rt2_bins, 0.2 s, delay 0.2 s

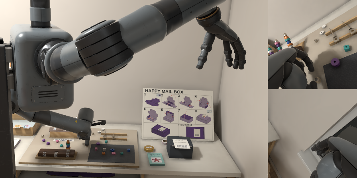R 498 -346 607, 0 0 -100, 100 0 0, 96, tips 17 -13 122, 29 106 123, 6 107 125, -18 107 121. L 312 389 32, 1 0 -100, -11 -99 0, 11, tips 17 -27 108, 26 -65 109, 6 -44 75, -13 -40 67. Base. Camera -92 -1062 782, 40 87 -28, 91 -40 5

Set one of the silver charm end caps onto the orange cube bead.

0 128 128 128 128 128 128 0 128 128 128 128 128 128 128 128 128 128 128 128 128 127 119 128 128 128 237 128 125 128 128 131 128 128 128 128 128 128 128 128 128 128
